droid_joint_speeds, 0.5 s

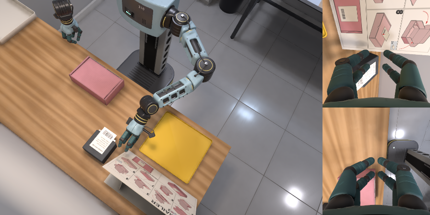R joints 121 61 -112 124 -75 87 59, 393 -212 142, 0 -1 -100, -100 -1 0, 5, tips 19 -11 132, 19 11 131, -19 11 131, -19 -11 131. L joints 92 63 -95 87 -120 42 41, 687 373 148, 79 2 -62, 62 2 79, 30, tips 18 23 131, 19 -23 131, -19 -23 131, -19 23 131. Torso joints 596. Base. Camera 863 562 1215, -37 -14 -92, -57 82 10

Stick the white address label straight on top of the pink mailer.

[-0.01, -0.02, 0.00, -0.02, 0.00, 0.00, 0.00, 0.95, 0.000, 0.000, 0.000, 0.000, 0.000, 0.000, 0.000, 0.000, 0.000, 0.000, 0.000, 0.000, -0.01, -0.01, 0.00, -0.03, 0.02, -0.02, -0.02, 0.73, 0.000, 0.000, 0.000, 0.000, 0.000, 0.000, 0.000, 0.000, 0.000, 0.000, 0.000, 0.000, 0.000, -0.110, -0.168, 0.014]
